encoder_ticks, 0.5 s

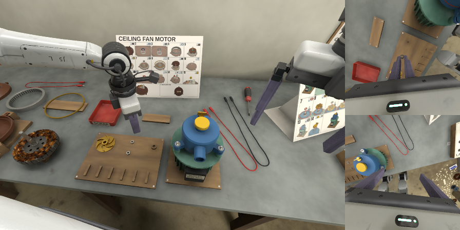R joints 106 42 -83 110 -72 103 -94, 397 -167 297, 0 -1 -100, -26 -97 1, 128. L joints 104 49 -115 108 -85 74 5, 437 235 122, 0 0 -100, -79 -62 0, 12. Torso joints 373. Base. Head 15 48. Camera 146 21 560, 65 17 -74, 26 -97 0
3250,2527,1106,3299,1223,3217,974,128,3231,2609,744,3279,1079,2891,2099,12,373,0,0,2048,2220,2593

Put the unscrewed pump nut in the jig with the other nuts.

3216,2241,1098,3119,1172,3174,858,128,3104,2576,704,3229,971,2775,2120,0,372,0,0,2048,2222,2592
